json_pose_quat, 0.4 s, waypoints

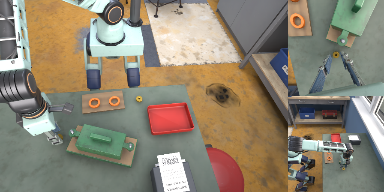R 542 -203 47, 1 -1 -100, 96 28 0, 37. Base. Camera 798 14 660, -53 15 -84, 13 99 9
{"arm": {"position": [0.542, -0.203, 0.047], "rotation": [0.004, 0.602, 0.798, -0.001], "gripper": 0.037}, "base": [0.000, 0.000, 0.000]}

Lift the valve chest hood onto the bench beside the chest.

{"arm": {"position": [0.554, -0.162, 0.123], "rotation": [0.004, 0.667, 0.745, 0.001], "gripper": 0.036}}
